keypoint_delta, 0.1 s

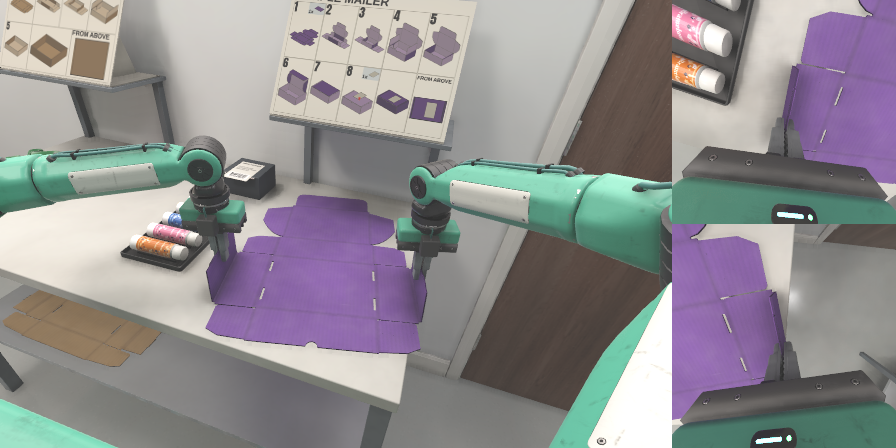R 206 461 531, 6 100 0, 100 -6 -6, 2. L -207 459 554, 3 100 0, 100 -3 -6, 2. Base. Camera 521, 4 55 83, 100 -7 0

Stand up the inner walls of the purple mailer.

R484500469502499499493500497 L486500503497501497506501499 B500500500
